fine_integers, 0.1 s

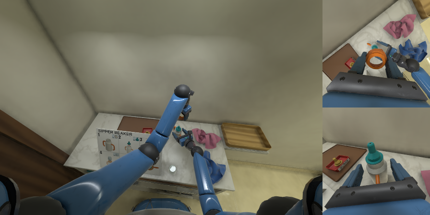R 585 -134 87, 86 38 -35, 41 -91 0, 78. L 574 -132 308, 20 -15 -97, -79 -61 -7, 55. Base. Camera 110 0 858, 69 0 -72, 0 -100 0
58492,-13445,8692,-23446,-5007,-16334,7833,57386,-13230,30780,27545,-13680,3787,5460,0,0,0

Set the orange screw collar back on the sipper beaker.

58897,-13352,6312,-23128,-4816,-16781,7833,58876,-13357,26377,28156,-13518,1211,4471,-4,-12,-5
